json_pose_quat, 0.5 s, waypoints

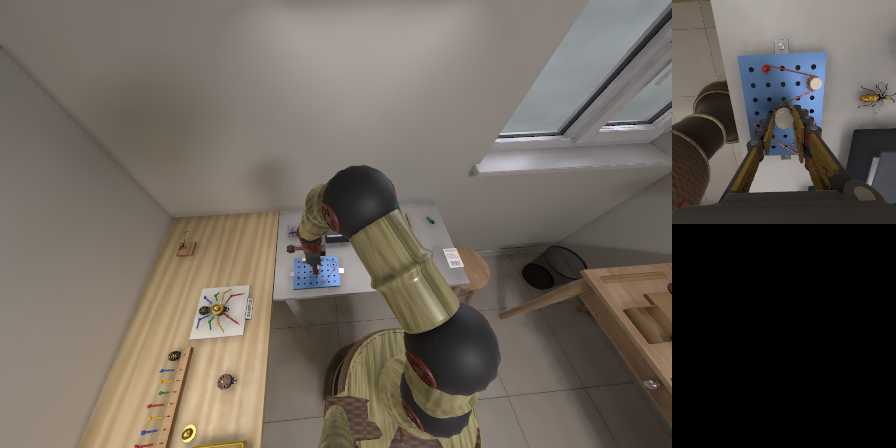R 442 295 62, 0 0 -100, 99 12 0, 28. Base. Camera 49 198 952, 57 2 -82, 3 -100 0
{"arm": {"position": [0.442, 0.295, 0.062], "rotation": [0.001, -0.664, -0.747, 0.000], "gripper": 0.028}, "base": [0.000, 0.000, 0.000]}

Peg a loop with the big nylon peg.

{"arm": {"position": [0.442, 0.295, 0.047], "gripper": 0.019}}
